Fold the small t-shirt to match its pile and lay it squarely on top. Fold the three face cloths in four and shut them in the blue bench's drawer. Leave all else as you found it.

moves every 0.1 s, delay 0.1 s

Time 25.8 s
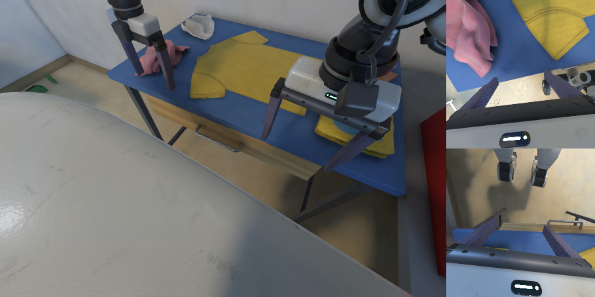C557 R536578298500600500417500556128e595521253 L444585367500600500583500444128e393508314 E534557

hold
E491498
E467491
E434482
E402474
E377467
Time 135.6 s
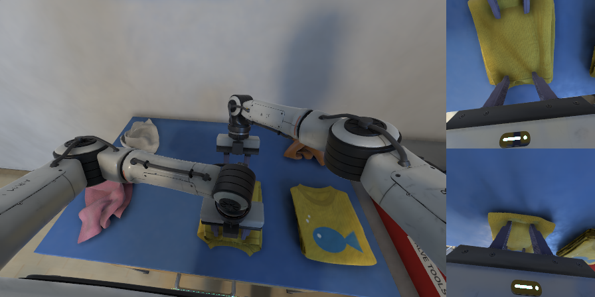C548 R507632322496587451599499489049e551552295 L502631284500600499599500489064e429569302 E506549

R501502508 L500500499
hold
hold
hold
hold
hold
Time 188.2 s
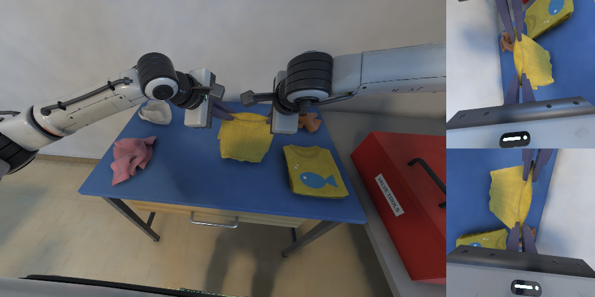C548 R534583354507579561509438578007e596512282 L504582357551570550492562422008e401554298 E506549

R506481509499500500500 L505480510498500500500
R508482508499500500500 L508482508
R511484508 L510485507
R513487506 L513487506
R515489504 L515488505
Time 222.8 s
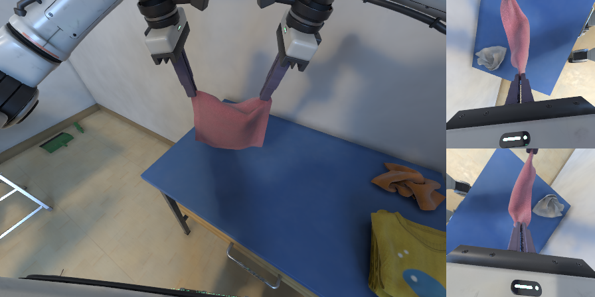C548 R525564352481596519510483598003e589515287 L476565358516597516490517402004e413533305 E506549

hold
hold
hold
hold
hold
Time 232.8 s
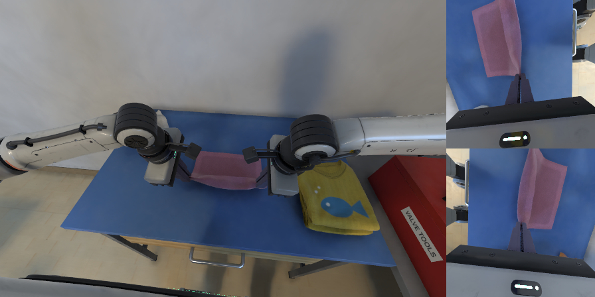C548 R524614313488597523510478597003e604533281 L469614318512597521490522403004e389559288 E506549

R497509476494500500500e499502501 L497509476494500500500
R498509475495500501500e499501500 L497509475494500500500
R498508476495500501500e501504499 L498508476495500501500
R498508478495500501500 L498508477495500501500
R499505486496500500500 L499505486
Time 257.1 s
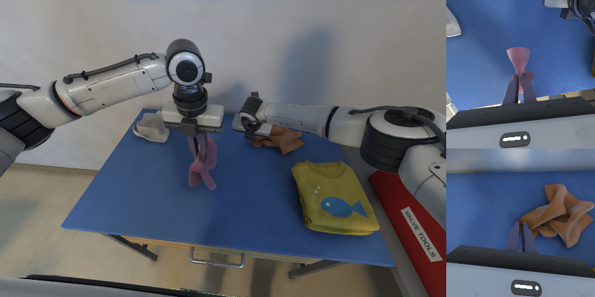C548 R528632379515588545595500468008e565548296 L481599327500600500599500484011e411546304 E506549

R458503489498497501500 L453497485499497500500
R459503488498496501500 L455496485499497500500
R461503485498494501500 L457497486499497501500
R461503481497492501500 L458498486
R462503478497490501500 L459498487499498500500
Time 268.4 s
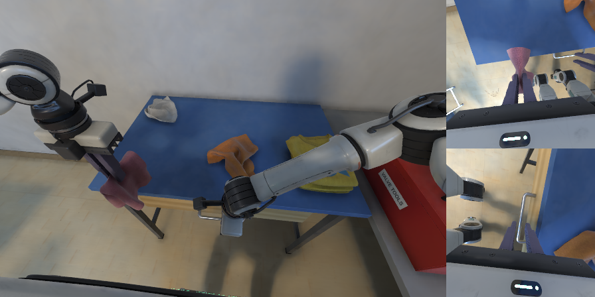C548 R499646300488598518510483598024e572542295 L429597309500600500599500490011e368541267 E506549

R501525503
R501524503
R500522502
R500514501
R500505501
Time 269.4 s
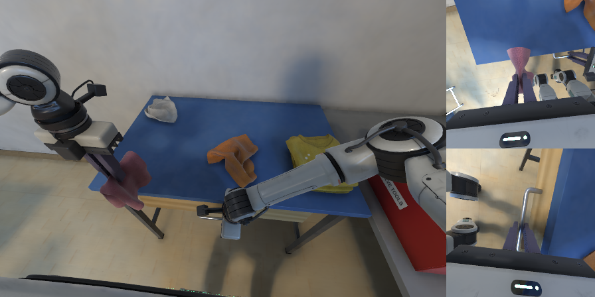C548 R499659302488598519510483598016e569552294 L429597309500600500599500490011e368541266 E506549

hold
R500500499500500500484
hold
hold
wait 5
R499500494
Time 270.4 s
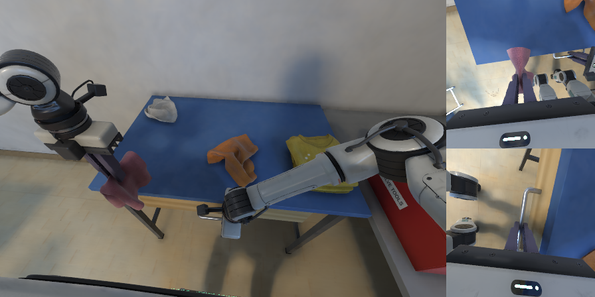C548 R499659303488597519510482598012e569552294 L429597309500600500599500490011e368541266 E506549

R499500492
R499500488
R498500486
R498500485
hold
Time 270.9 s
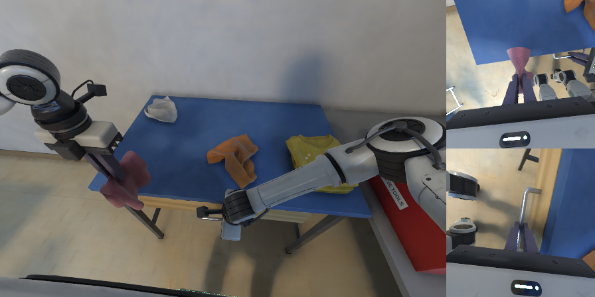C548 R499659302488597520510481598012e569552294 L429597309500600500599500490011e368541266 E506549

hold
hold
R498500485
R498500481
R497500478
R498500479e497502500
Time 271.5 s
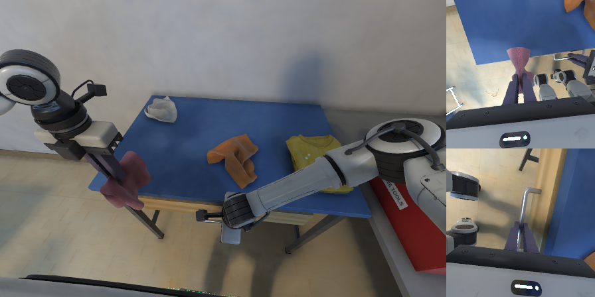C548 R499659300488597521510480598012e569552294 L429597309500600500599500490011e368541266 E506549

R498500482e496499501
Re499501500
hold
hold
R498500481496500501500
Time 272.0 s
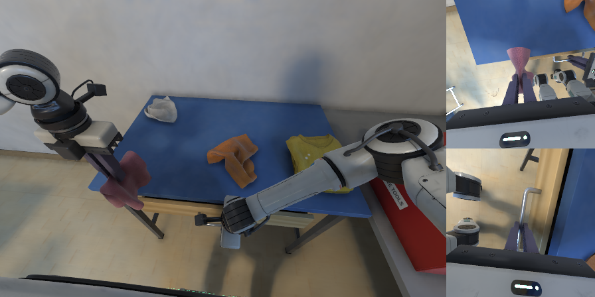C548 R498659297488597521510481598012e569553294 L429597309500600500599500490011e368541266 E506549

R497500474495500501500
R496501468493500501500
R496501467492500501500
R496501464490500501500e499502500
R496501463489500501500e499502500
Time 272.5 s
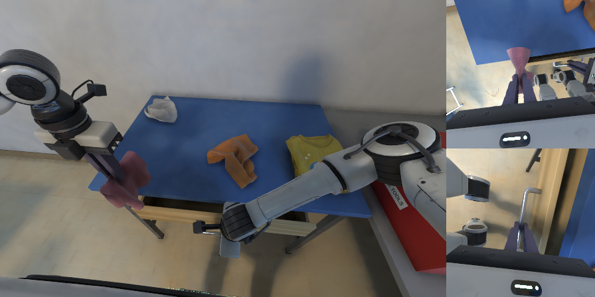C548 R498659289488598514510487599012e569554294 L429597309500600500599500490011e368541266 E506549

R496501462488500502500e500504499
R496501462487500502500
R496501461487500502500
R496501461487500502500
R496501461488500501500
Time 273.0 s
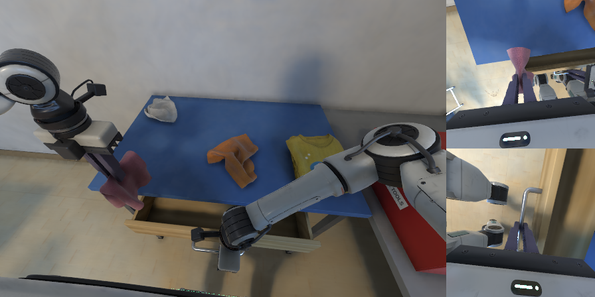C548 R496659275486599497510505599012e569554294 L429597309500600500599500490011e368541266 E506549

R496501462489501501500
R496501462490500501500
R496502463491500501500
R496501465493500501500
R497501466
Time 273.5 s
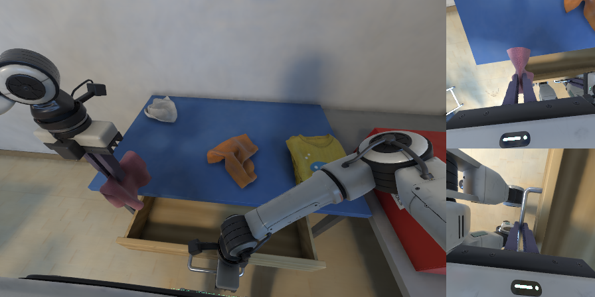C548 R495659262485598484510517598012e569558293 L429597309500600500599500490011e368541266 E506549

R497501468e494509498
R497501471e494508498
R498501477e496507498
Re498504499
hold
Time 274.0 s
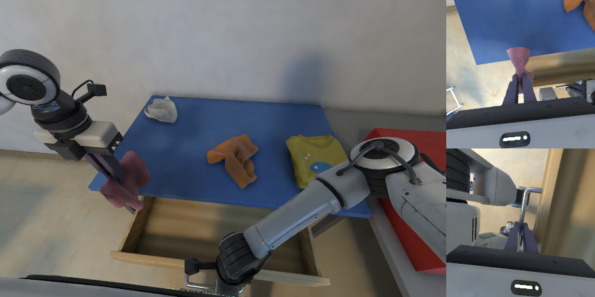C548 R494659254485597484510518598012e567561292 L429597309500600500599500489011e368541266 E506549

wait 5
R499501492498500501510
R499501495499500500507
hold
R500499499499501501500
R502487499496501503500
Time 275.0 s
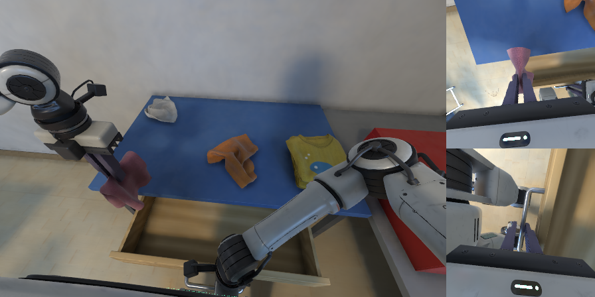C548 R494659253485597483510519598022e566561292 L429597309500600500599500490011e368541267 E506549

R505474498493501504500
R508466498489501506500
R500500499500500500500
hold
hold
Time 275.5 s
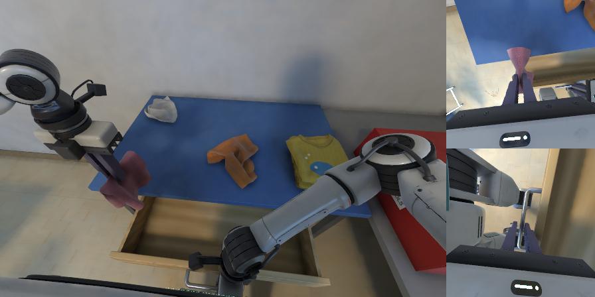C548 R495655254481596480510522597019e571559292 L429597309500600500599500490011e368541266 E506549

hold
hold
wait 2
R500496498502500500497
R501491497503500500500
R502486496502500501500
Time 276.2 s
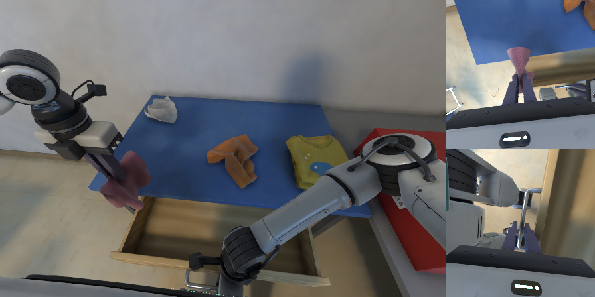C548 R495655254481596481510521597020e570559292 L429597309500600500599500490011e368541266 E506549

R503482494499500503500
R505480494494501504500
R507480498491501505497
R509479500488501505500
R510477503488501505500
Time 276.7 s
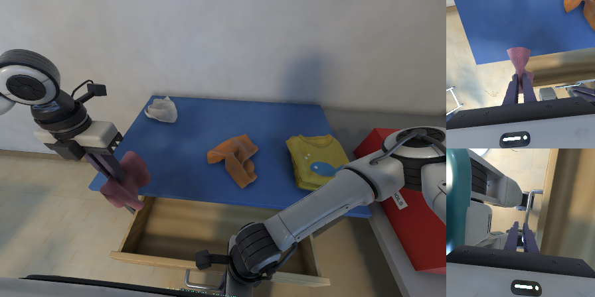C548 R497646252476594477510526596013e578554292 L429597309500600500599500489011e368541266 E506549

R511475509490501504500
R512474514e523478494
R514474524501500500500
R514477530505500499503
R509486522504500499500
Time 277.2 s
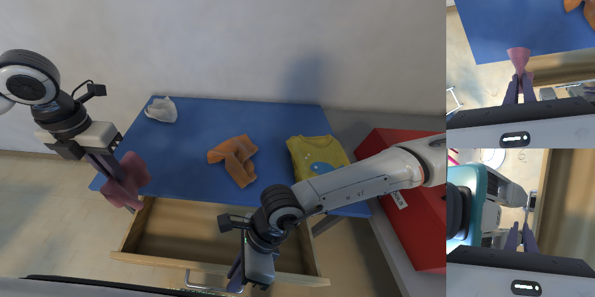C548 R503632258470589466509538592013e592543288 L429597309500600500599500490011e368541266 E506549

hold
R500500501
hold
hold
hold
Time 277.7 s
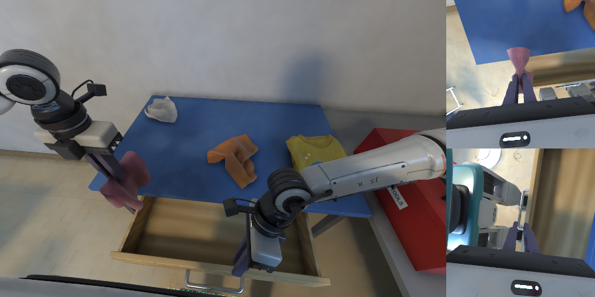C548 R506629264471591469510535593016e595539287 L429597309500600500599500490011e368541267 E506549

hold
hold
hold
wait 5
R506494514503500500503 L505500497500500499500
R512487529505500500505 L509500495500500498500
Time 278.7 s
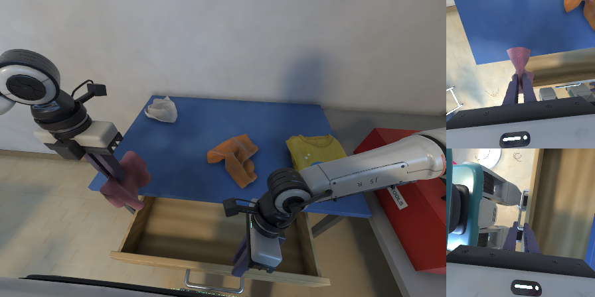C548 R506628264471591469510535593016e595539287 L429597309500600500599500490011e368541267 E506549

R514484535506500499500 L511500494500499498500
R513484534506500499507 L512500494499499498500
R513485533506500499500e510485493 L512500494499500497500
R514485534506500499500e509486493 L512500494
R514485534505500499500e509488493 L513500494500500498500
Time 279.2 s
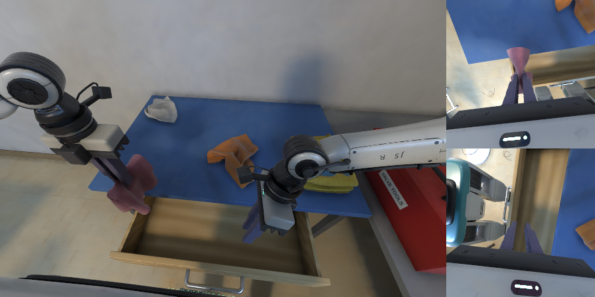C548 R513620283472594480510524597023e601532283 L435597306504600499599496490011e368542268 E506549

R513486534505500500504e507491494 L516501493500499497500
R513488535506501500500 L523503491499499494500
R513489535506502500500 L528505489499500491500
R512491536506503500500 L533506489499500490500
R512491536506503500503 L536507488499500490500
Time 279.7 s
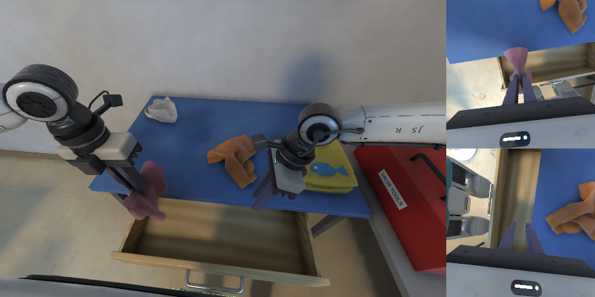C548 R520613302472595490512514598027e605528279 L447599301514599499599486490011e370543270 E506549

R513492537506503500500 L536507488499500490500
R512492536507503500500 L536507488499500490500
R511493533507503500500 L537507488499500490500
R509493530506503500500 L538509488499500490500
R507495525503503500500e498496501 L538510491499500490500
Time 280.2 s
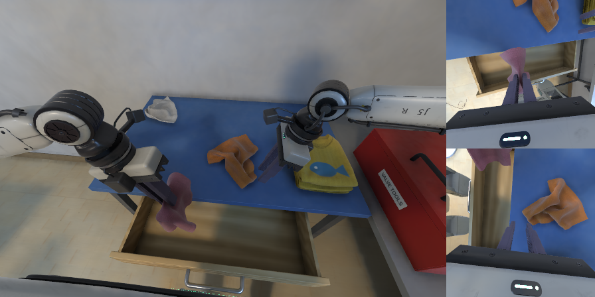C548 R527609321471596503517502598030e607527278 L467603295531595497595469490011e374549275 E506549

R504497520501503500503 L539511492499500491500
R502499515501503500500 L540512493499500491500e517515515
R502500512501502501504 L541513493500500491500
R502500512500502501500 L541513494500500491500
R501500512500502500504 L541513493499500491500
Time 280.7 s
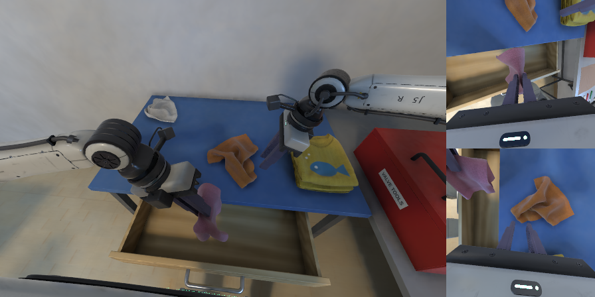C548 R529607330471595506522500598034e605527279 L488609290545589495589454491011e383557283 E506549

R500500511500503500500 L540514493499500491500
R501500510 L540514494500499490500
R501500510501502501500 L540514494499499490500
R501500509501502501500 L540515494499500491500
R501500506 L538518494500500494500
